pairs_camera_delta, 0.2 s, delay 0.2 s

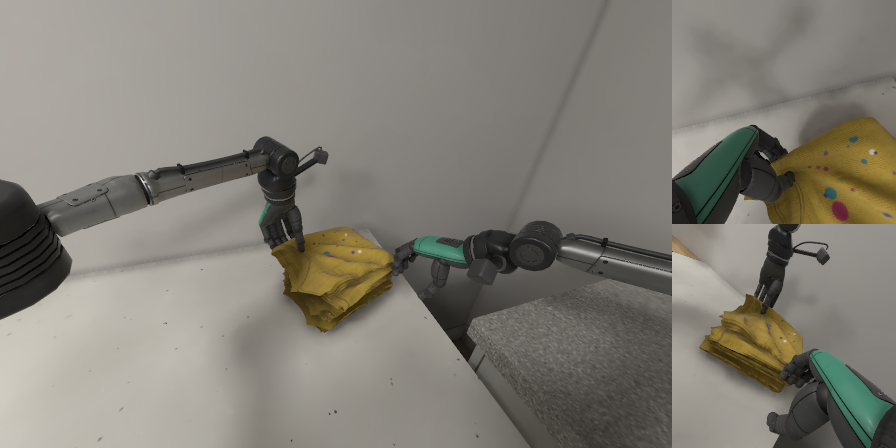R 149 115 509, -26 76 60, -60 -61 51, 50, tips 15 15 124, 21 79 125, 4 80 125, -12 81 121, -28 82 109. L -86 51 581, 34 90 27, 57 3 -82, 7, tips 16 -38 123, 21 -59 125, 4 -61 124, -13 -57 122, -28 -58 109. Base. Head -2 22. Camera 1271, 1 -85 -53

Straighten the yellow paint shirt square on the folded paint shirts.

R: position x=+0 y=+0 z=+0 grip=-1 thumb thumb_x=+0 thumb_y=+0 thumb_z=+0 index index_x=+0 index_y=+0 index_z=+0 middle middle_x=+0 middle_y=+0 middle_z=+0 ring ring_x=+0 ring_y=+0 ring_z=+0 little little_x=+0 little_y=+0 little_z=+0 | L: position x=-3 y=-2 z=+2 rotation rx=+0.0 ry=+0.0 rz=+0.0 grip=-7 thumb thumb_x=+0 thumb_y=-7 thumb_z=-2 index index_x=+0 index_y=+5 index_z=-1 middle middle_x=+1 middle_y=+3 middle_z=-1 ring ring_x=+0 ring_y=+2 ring_z=+0 little little_x=+0 little_y=+1 little_z=+0 | base forward=+0 left=+0 turn_left=+0.0
